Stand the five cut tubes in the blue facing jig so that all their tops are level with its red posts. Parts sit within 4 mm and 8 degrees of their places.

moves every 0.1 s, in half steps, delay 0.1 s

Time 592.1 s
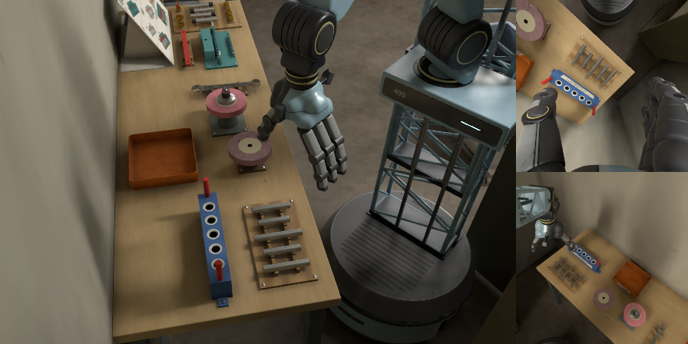C544 R520674441499600500572500431153t500408676i530590678m500590678r470590678e587548518

hold
R500496500
R500490500e500490500
R500478500e500478500
R500466500e498464499
R500458500e500456500
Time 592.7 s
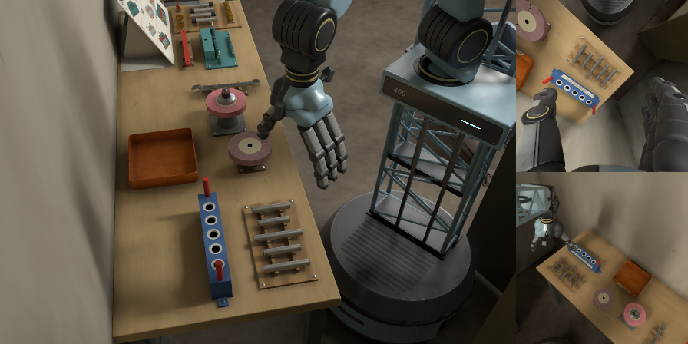C544 R520671441499600500572500431153t500408676i530590678m500590678r470590678e588545518

R500448500e502452501
R500444500e506452502
R500446500e504454501
R500454500e500456500
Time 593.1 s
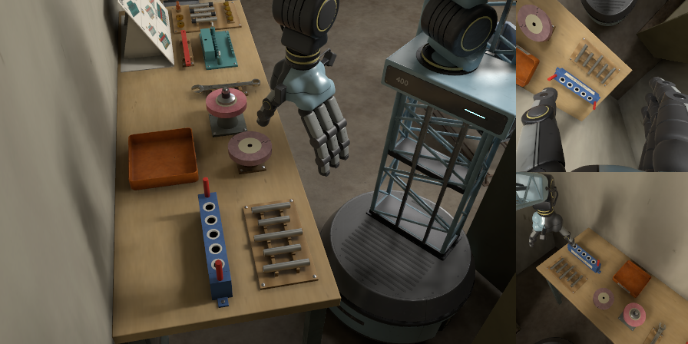C544 R520660441499600500572500431153t500408676i530590678m500590678r470590678e588535518

R500456500e500456500
R500456500e500456500
R500456500e500456500
R500456500e500456500
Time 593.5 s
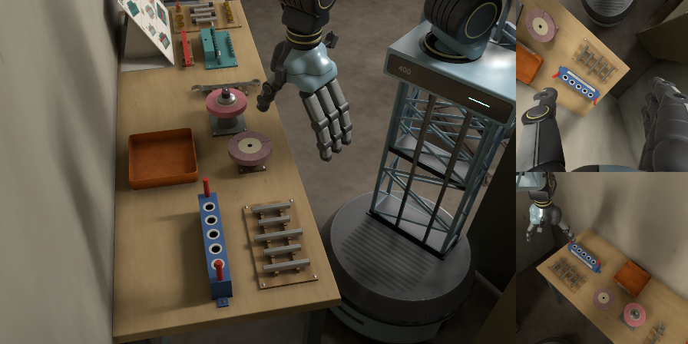C544 R520651441500600500572500431153t500408676i530590678m500590678r470590678e588526518

R500458500e500456500
R500458500e500456500
R500456500e500456500
R500454500e499456502
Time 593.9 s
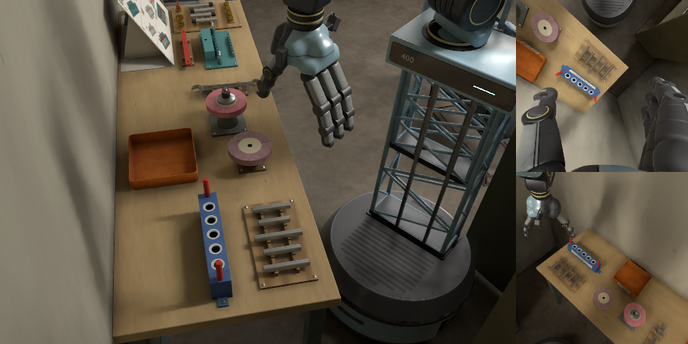C544 R520642441499600500572500431153t500408676i530590678m500590678r470590678e588518518

R500456500e499456502
R499458502e500456500
R500458500e500456500
R500456500e500456500
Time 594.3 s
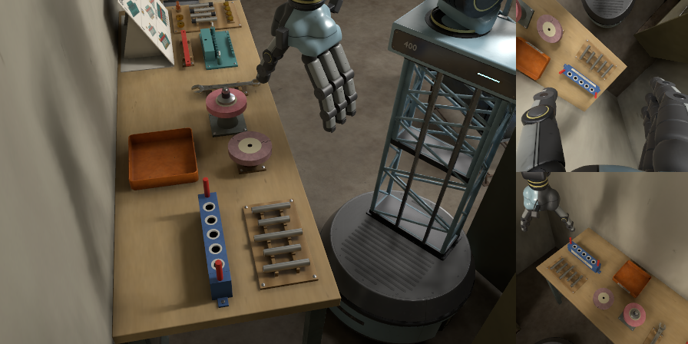C544 R519634442499600500572500431153t500408676i530590678m500590678r470590678e588509518

R500456500e500456500
R500456500e500456500
R500456500e500456500
R500458500e498456499
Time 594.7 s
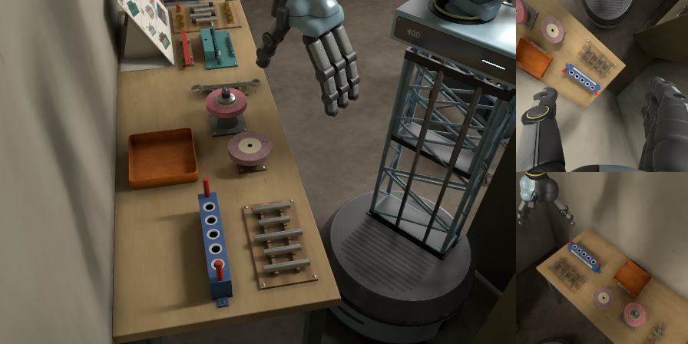C544 R520625441499600500572500431153t500408676i530590678m500590678r470590678e588500518

R500466500e496456499
R500476500e494466498
R500488500e496482499
hold
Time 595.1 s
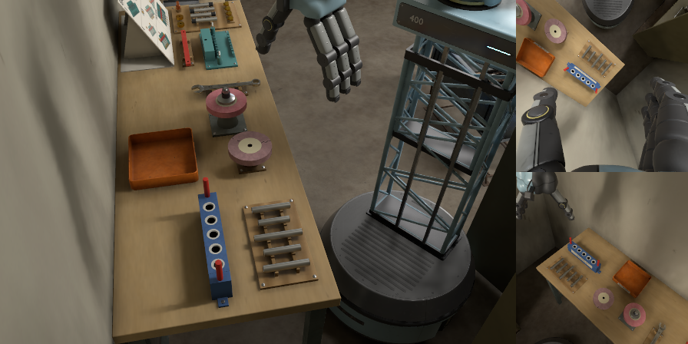C544 R519619441499600500572500431153t500408676i530590678m500590678r470590678e587493518

hold
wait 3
Ri500504499r500504499
Ri500514494r500514494
Ri500522488r500522488
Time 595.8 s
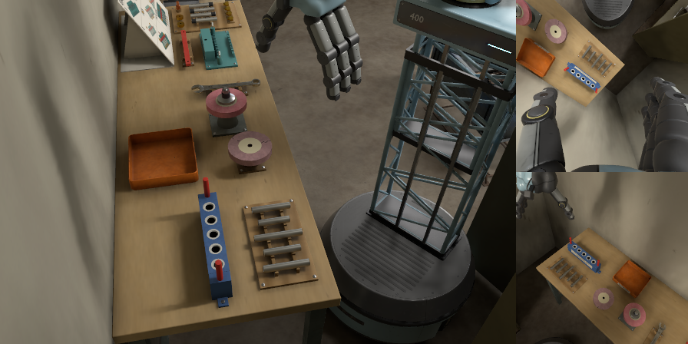C544 R520619441500600500572500431153t500408676i530593677m500590678r470593677e587494518

Ri500520488r500520488
Ri500516489r500516489
Ri500515489r500515489
Ri500511491r500511491
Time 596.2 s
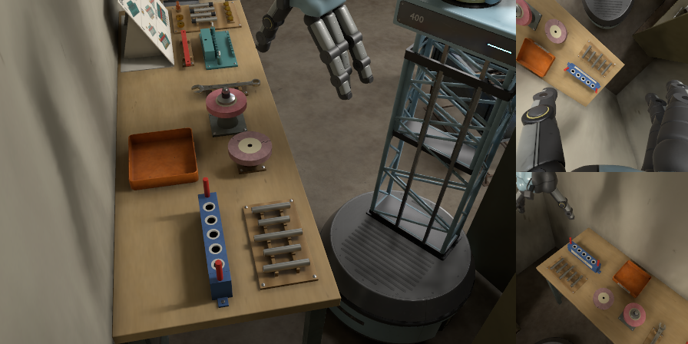C544 R520619441500600500572500431153t500407676i530616664m500590678r470616664e587494518

hold
Rt500501500
R501514504497502501500t500504500m500496500
R503534511496506505500t500507500m500493500
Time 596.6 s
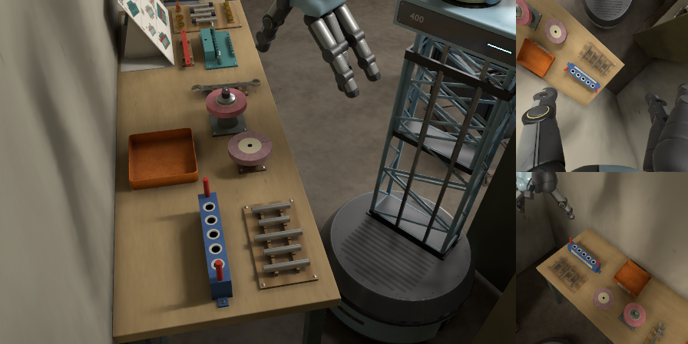C544 R519619441499600499572500431153t500408676i530625657m500590678r470625657e587493518

R504564520490512511500t500510500m500490500
R506590527486518516500t500511500m500490500
R508612534483522520500t500510499m500490499
R509624535482524521500t500508499m500489499
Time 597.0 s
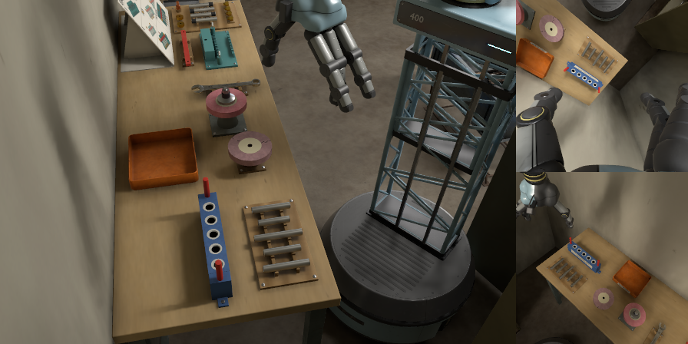C544 R520633445491599493565500424135t500420676i530625657m500578679r470625657e587493518

R509610530484522518500t500506500m500489500
R509582524487516515500t500506500m500490500
R504558518490512511500t500507500m500489500
R505552516492510510500t500508500m500489500
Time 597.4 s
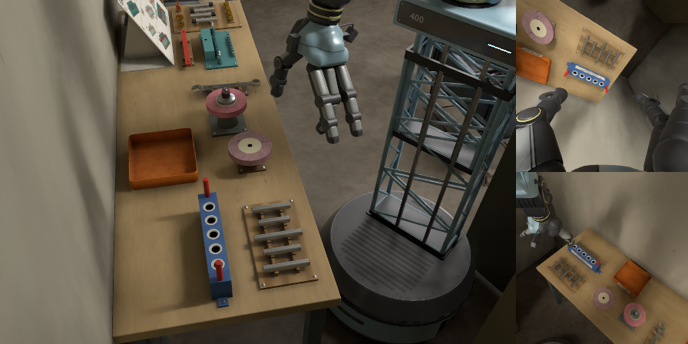C544 R521653450479597485555499416114t500427676i530625657m500565678r470625657e585495512

R503554516492510510500t500508500m500489500
R504552514492508510500t500508500m500489500
R504546512493508508500t500509500m500488500
R504542512494508506500t500509500m500488500
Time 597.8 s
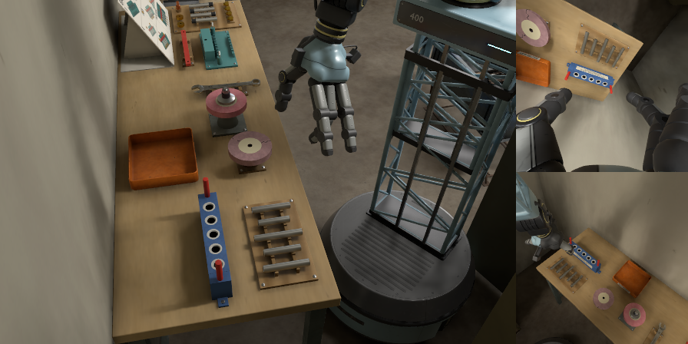C544 R522663453472594481549497413092t500436676i530625657m500551678r470625657e585498503

R503540511496508507500t500509500m500488500
R502542513495508509500t500509500m500488500
R504540512495508509500t500509500m500488500
R506554515492512510500t500509500m500488500e496538425
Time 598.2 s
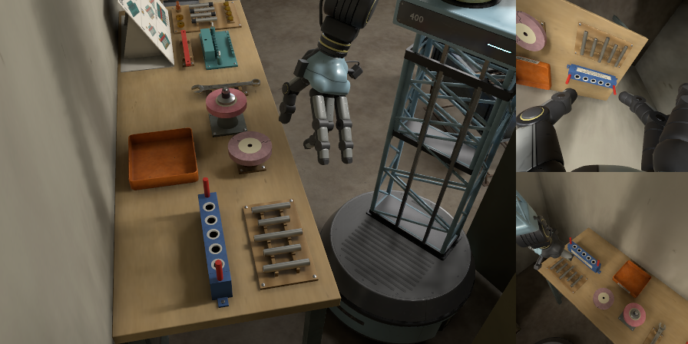C544 R522671455467592479544496410068t500446676i530625657m500537678r470625657e587503490

R504576520489516513500t500510500m500488500e470558414
R503596528486518516500t500511500m500495500e440578408
R506598527486518516500t500512500m500495500e421588421
R506592527488518517500t500512500m500498500e408594442
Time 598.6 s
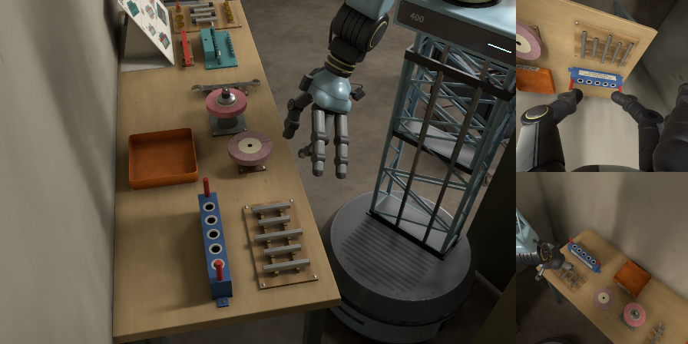C544 R523687459457587476535492407046t500457676i530625657m500526678r470625657e577516473

R506588527489516515500t500513499e398600459
R507584523489516515500t500513499e395606467
R506580521487514513500t500505498i500498501m500491497r500498502e410610461
R506576519487514513500t500501500i500500501m500499500r500500501e430616451
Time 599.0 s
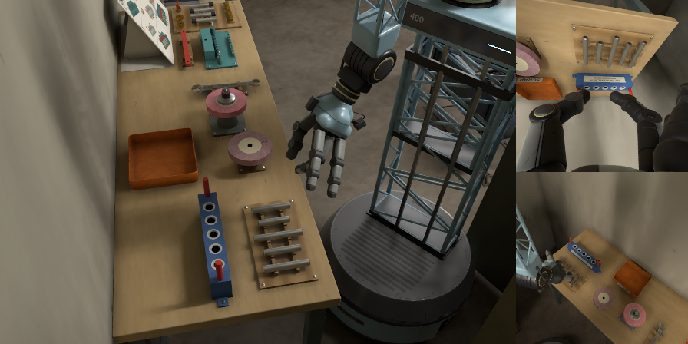C544 R524704464445580476525488404030t500470676i530625657m500524678r470625657e558536465

R506570519490512511500t500502500m500501500e449612451
R506560515492512510500t500504499m500497499e461600459
R503542509494508506500t500513496i500496504m500482493r500496503e475572473
R502522507496504505500t500500501i500501500m500502501r500501499e486540485
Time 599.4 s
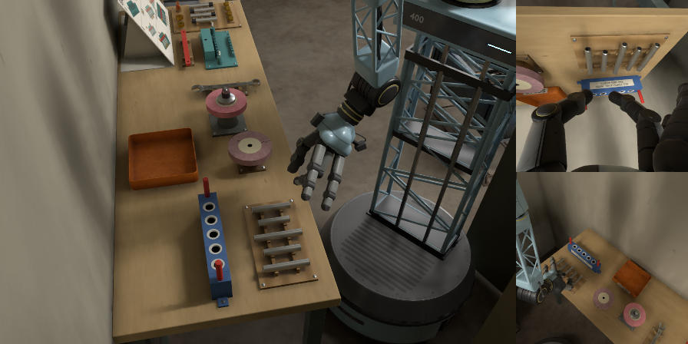C544 R524717467437574476517483403023t500473675i530624657m500520677r470623658e550556457

Rt500499502r500503497e496516494
Rt500496502r500503497
R500500500r500505496
hold
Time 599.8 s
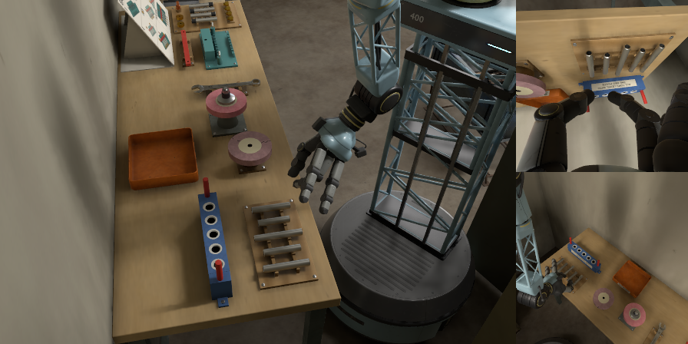C544 R524719468436573475517482403025t500474676i530623658m500522678r470620661e549558457

Ri500502498
hold
Rr500502498
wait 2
R497516503i500503497
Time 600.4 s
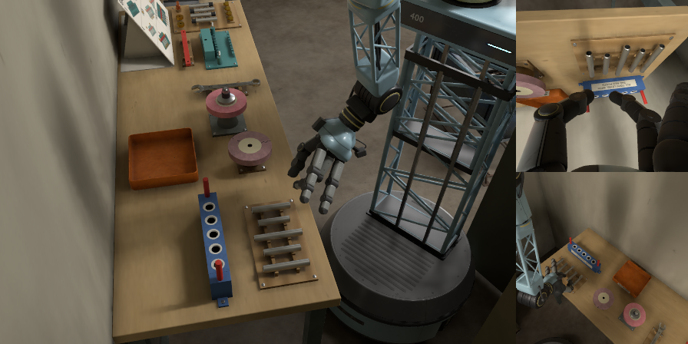C544 R524719468436573475517482403026t500474676i530623659m500523678r470623659e549558457

R494534506
R488556511
R484566511
R487568513
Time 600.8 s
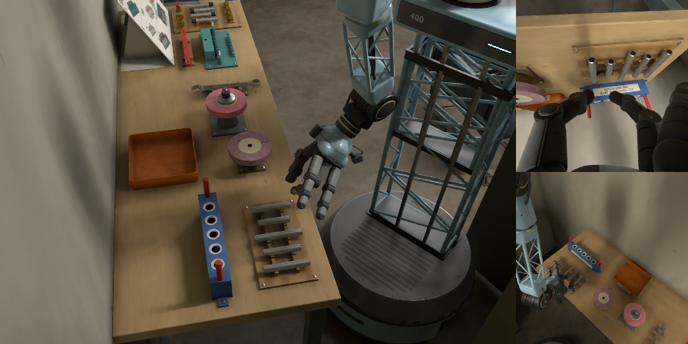C544 R522728470436573475517482403026t500474676i530622659m500523678r470623659e545569455

R491560508
R496548505e479556499
R497540501
R497532501
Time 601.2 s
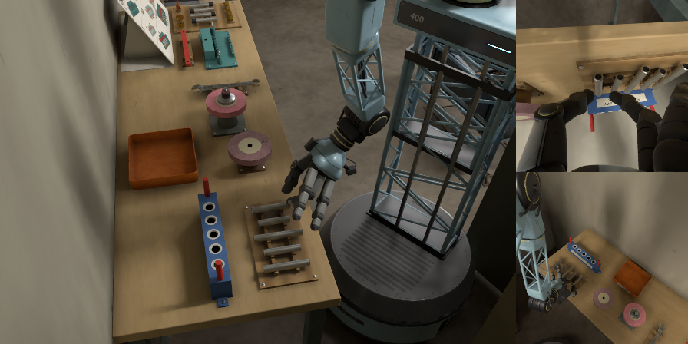C544 R521739471436573475517482403026t500474676i530622659m500523678r470623659e541581454

R499528502
R500516500
R500508500
hold
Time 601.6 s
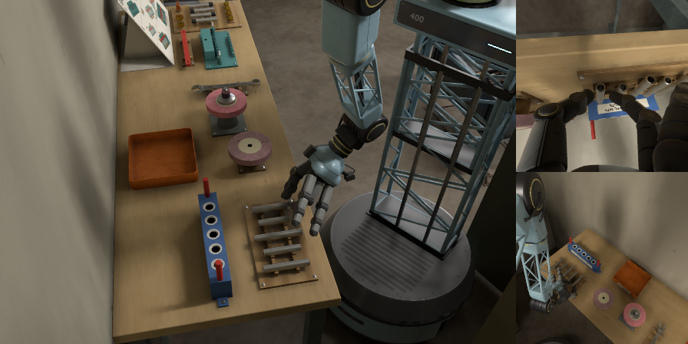C544 R521743471436573475517482403026t500474676i530622659m500523678r470623659e540585453

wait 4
R502502501
R502506501499500497500
R499510502
R499510502
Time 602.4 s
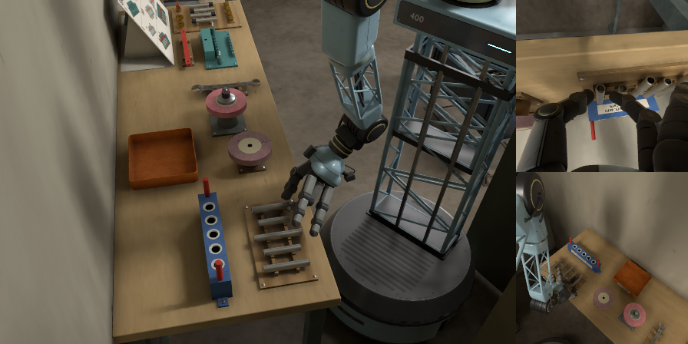C544 R521744471437573475517481403026t500474676i530622659m500523678r470623659e539586454

R499510502
R502510501
R500510500
R500512500
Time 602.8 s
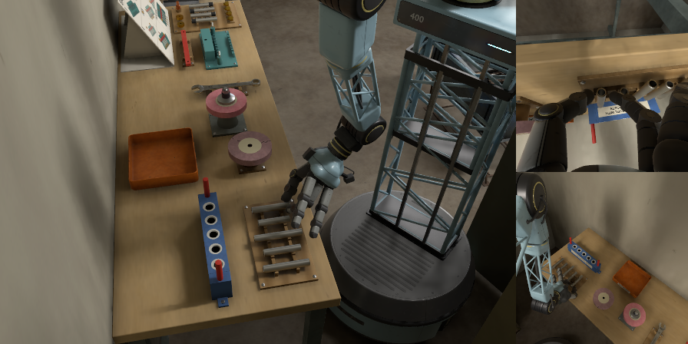C544 R521746471437574475517481403026t500474676i530622659m500523678r470623659e539588453

R500508500
R500500500
hold
hold
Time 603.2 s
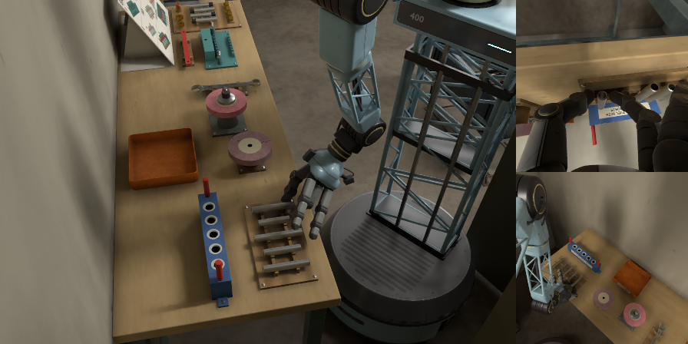C544 R521746471437573475517482403025t500475675i530622659m500523678r470623659e539588453

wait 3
Rt500499501i500502498m500499500r500502498
Rt500503501m500496500
R500498500t500504500m500495500
Rt500505500m500495500
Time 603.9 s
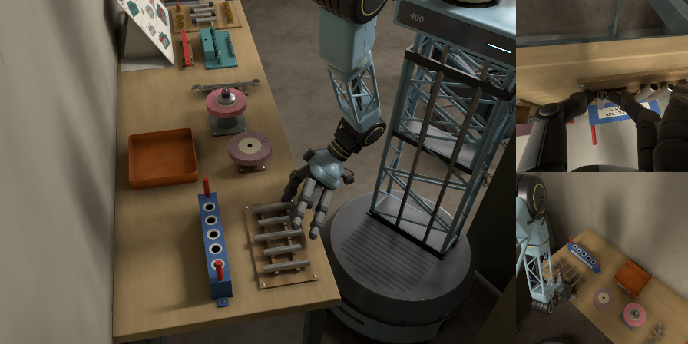C544 R521746471437574475517481403021t500476676i530621660m500520678r470622659e539588453

Rt500506500m500495500
Rt500505500m500495500
Rt500501500m500499500
Rt500508496i500501499m500485493r500501499
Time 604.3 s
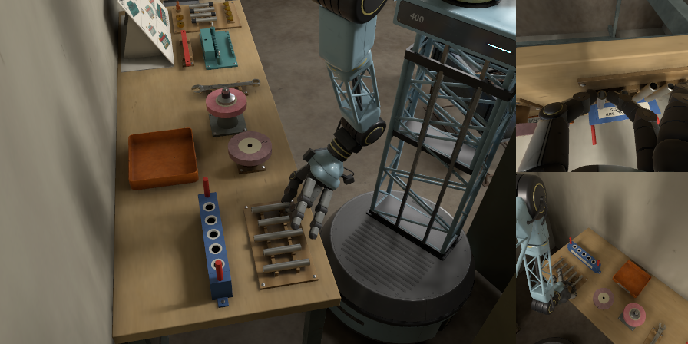C544 R521746471437574475517481403015t500480676i530621660m500518679r470622660e539588453

Rt500517492i500498502m500472486r500497502
Rt500523489i500494505m500465481r500493505
Ri500492506r500492506
R500488500i500492506r500495504
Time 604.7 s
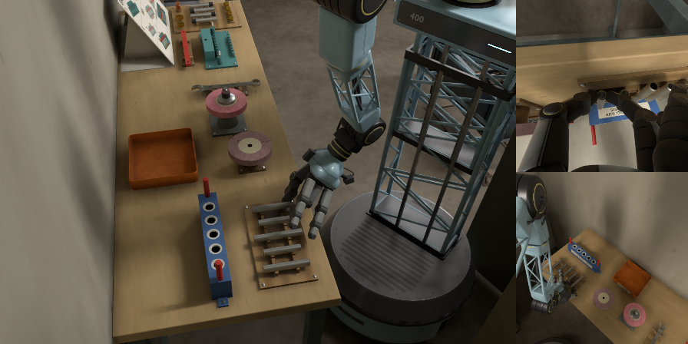C544 R521746471437574475517481403011t500481675i530616664m500515677r470611668e539588453

R500470500i500493505r500498501
R494452500495506490500i500493504e505430516
R486442497489512477500e490392549
R477436494486518468500i500495503r500502498e475368587
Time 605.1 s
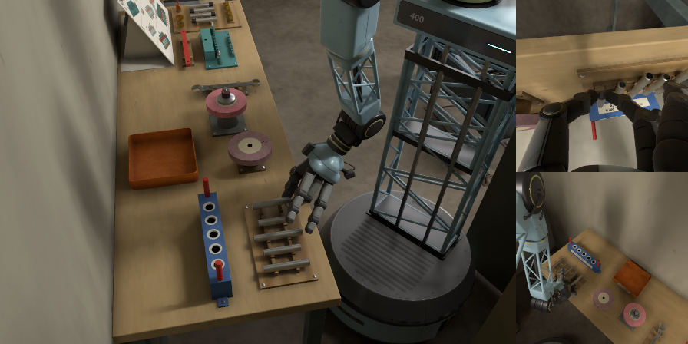C544 R520738471441577475512477403011t500481675i530607671m500515677r470604673e539576457

R472438489484522461500i500493504
R469440479482524458500
R466444463482524458500
R462450449483522456500i500497501
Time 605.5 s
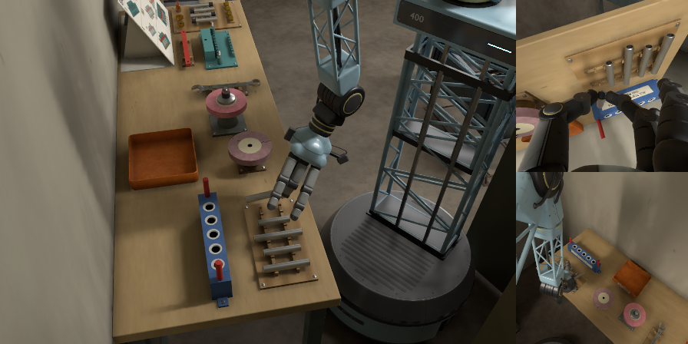C544 R515727467459587473489466407011t500481675i530600674m500515677r470602674e534552479

R457456439482522458500
R454458436482522458500i500497501
R457460433482522460500i500496501r500506496
R457462433482520460500
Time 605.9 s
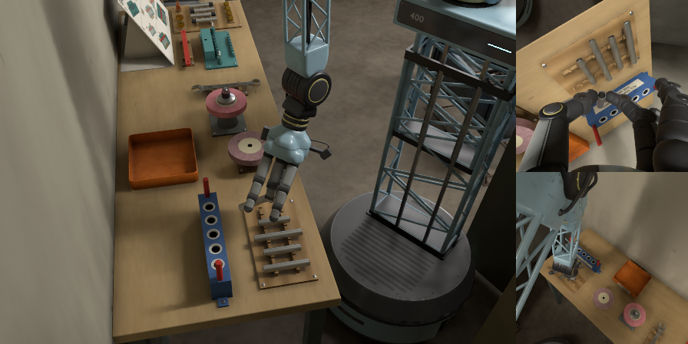C544 R507719455479593468465463414011t500481675i530597675m500515677r470602674e529542501

R457464433482522460500
R452460429480524458500
R451458425479524457500
R450456422477524454500
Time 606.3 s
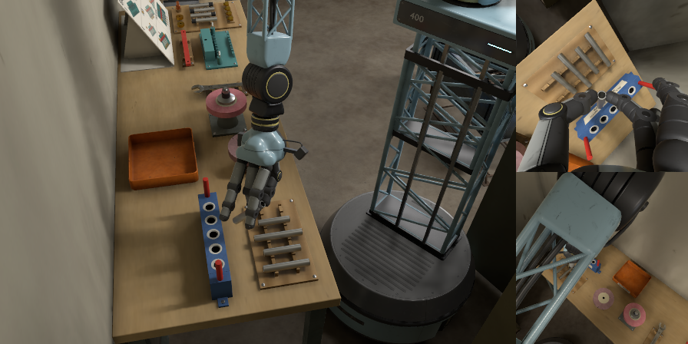C544 R498712441499591460442466426011t500481675i530594676m500515677r470603673e520548522

R450460424477526454500
R450462424477526454500
R450472430479524457500
R449486443480522459500
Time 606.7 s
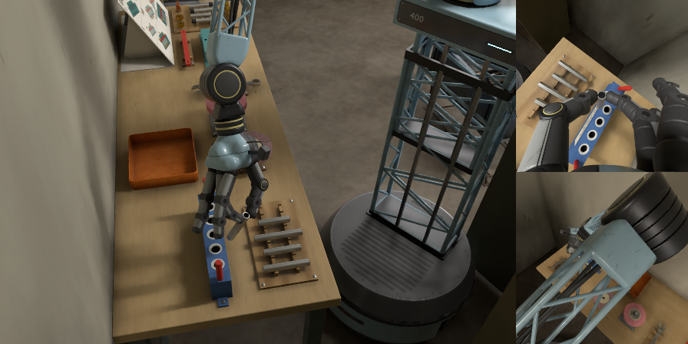C544 R489704426517583447422479441011t500481675i530594676m500515677r470603673e511562535

R449502458480522464500
R451516471483520469500
R456524481485516474500
R464526488490512480500
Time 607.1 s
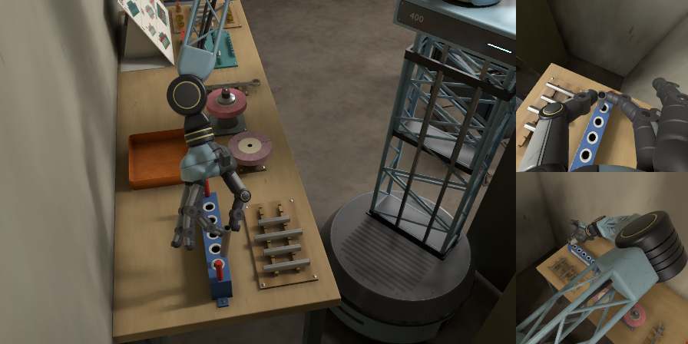C544 R480706419527572436412492454011t500481675i530594676m500515677r470603673e505580539

R475522494492510487500
R486512497494506492500
hold
R498500499
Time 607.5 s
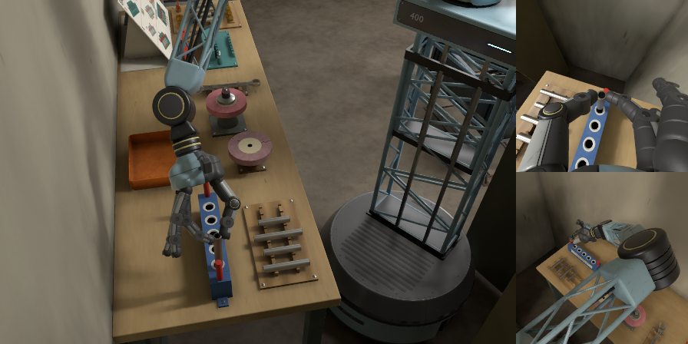C544 R476709419529567432409497458011t500481675i530594676m500515677r470603673e504588541

hold
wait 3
R500500500
R497504503501500498500
R496508505
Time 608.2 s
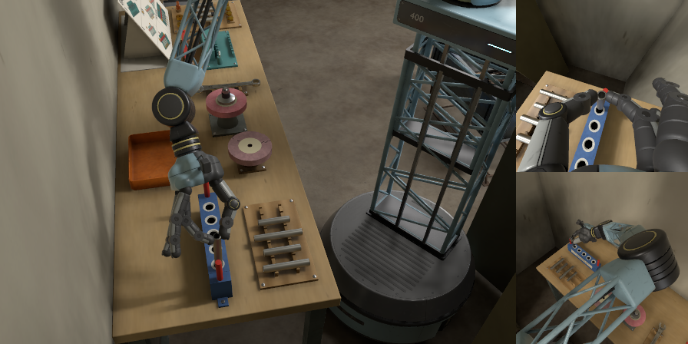C544 R476710418529567432409496458011t500481675i530594676m500515677r470603673e503589541

R496510507501502498500
R496510505501502498500
R496510505
R497510501
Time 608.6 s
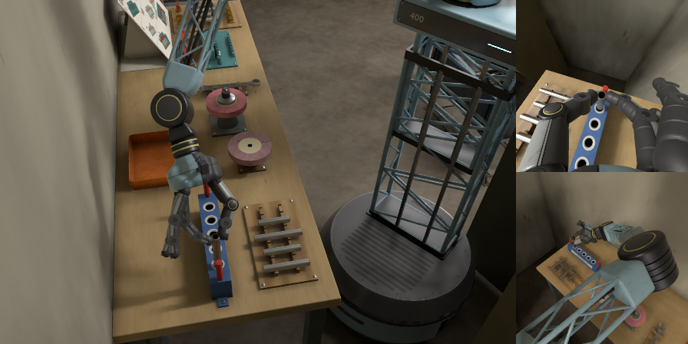C544 R475712420530567432409498459011t500481675i530594676m500515677r470603673e503591541

R500510500
R500510500
R500512500
R500512500
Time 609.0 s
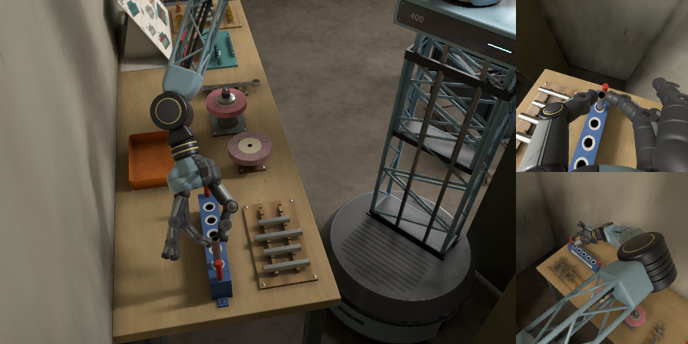C544 R475714420530567432409498459011t500481675i530594676m500515677r470603673e503593540

R502512501
R501510503
R499510502
R498510499
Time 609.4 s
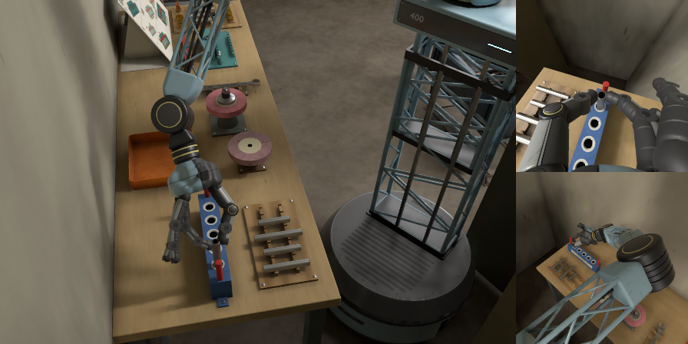C544 R475716420530567432409498459011t500481675i530594676m500515677r470603673e503594540

R500512500
R502512501
R500512500
R500510500
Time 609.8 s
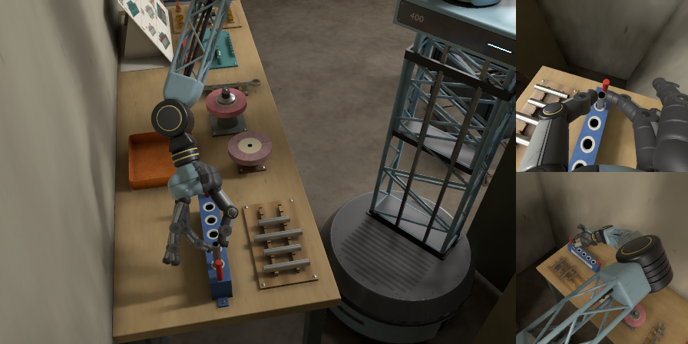C544 R475719420530567432409498459011t500481675i530594676m500515677r470603673e502596540

R500510500
R500510500
R500512500
R500512500
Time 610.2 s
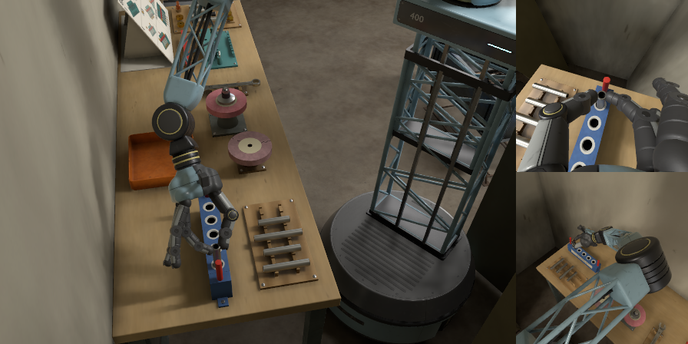C544 R475721420530567432409498459011t500481675i530594676m500515677r470603673e502598540

R500510500
R500510500
R508496490m500473486
hold
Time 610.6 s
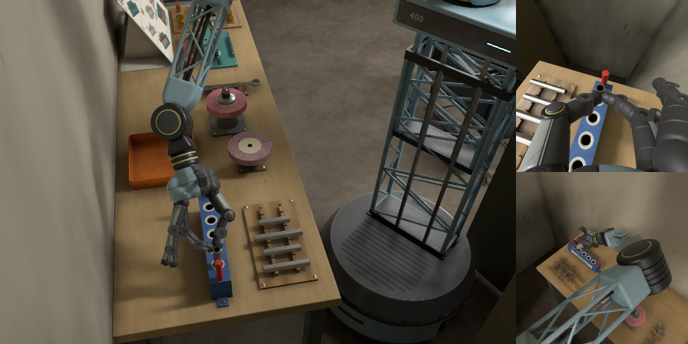C544 R473723422529567432409498459000t500488672i530594676m500508675r470603673e502599540

R511494487
hold
hold
hold
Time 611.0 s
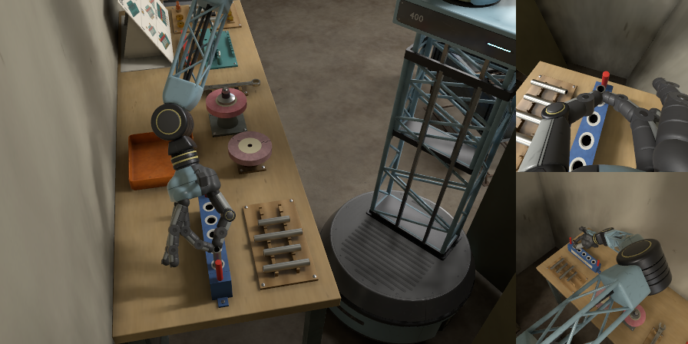C544 R474722422529567432409498459000t500489672i530594676m500509675r470603673e502599540

R501500498500500500500
R501500498
hold
hold
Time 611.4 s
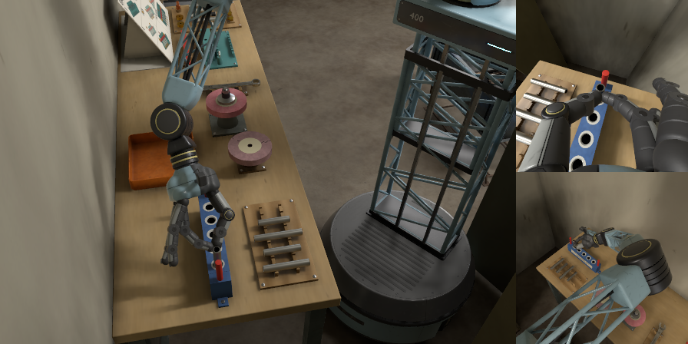C544 R473722422529567432409498459000t500489672i530594676m500507675r470603673e502599541

R507500492
R501500498500500500500t500514494
hold
Rt500513493m500477486
Rm500478486
R500500500t500512493
Rm500479486
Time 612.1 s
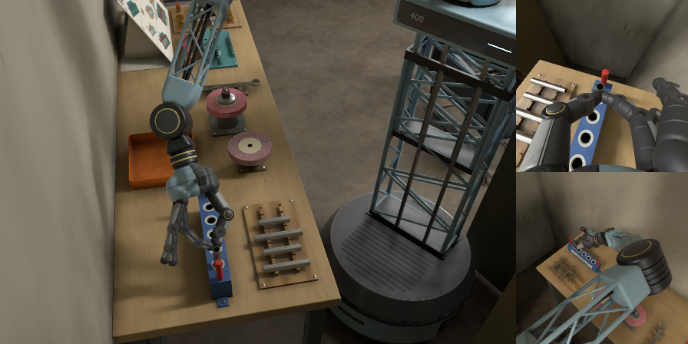C544 R473722422529567432409498459000t500488672i530594676m500506674r470603673e502599541

Rt500510494m500481488
Rt500506496i500502500m500487492r500506496
Rt500502498i500504499m500493495r500507495
Rt500500499i500506497m500496497r500508495
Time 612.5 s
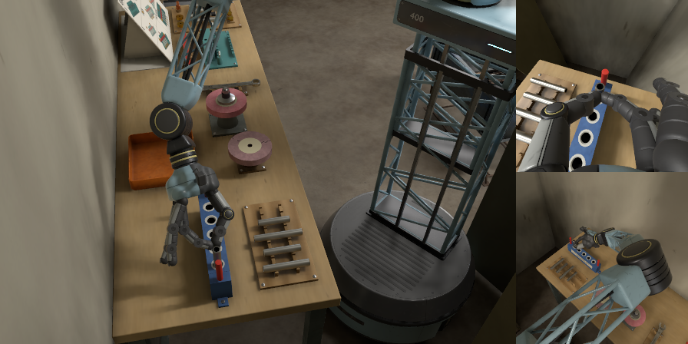C544 R473722422529567432409498459000t500488671i530597675m500506673r470604673e502599541

Rt500493501i500514492m500506501
Rt500485504i500520487m500518505r500514490
Rt500483504m500521506r500516487
Rt500488503i500514490m500516504r500513489
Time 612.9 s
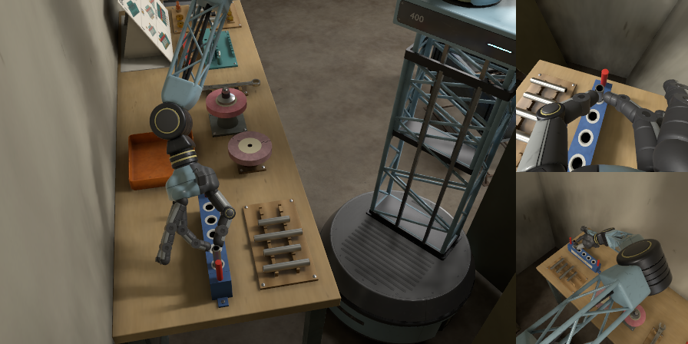C544 R473722423529567432409498459020t500477674i530615665m500520677r470616664e502599541

Rm500507501
R505490497t500499501i500507495m500501500r500505496
R511472491499500497500t500501501m500499500r500503497
R516456495499498502500r500505496
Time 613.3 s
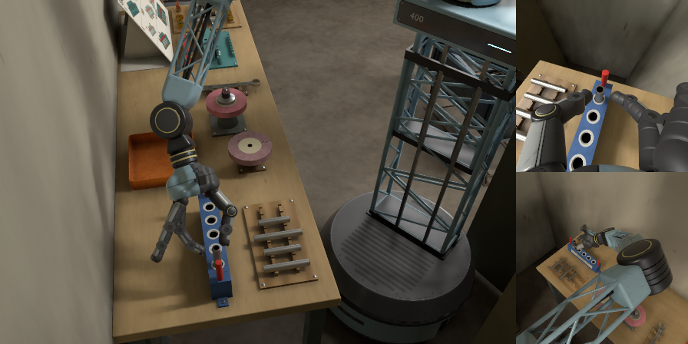C544 R474720422529567432409498459032t500471675i530624657m500526678r470622660e502597541

R517450506503494511500m500498500
R521454518509488524500t500501500
R530460525511482535500t500501500
R538468525515478543500t500501500
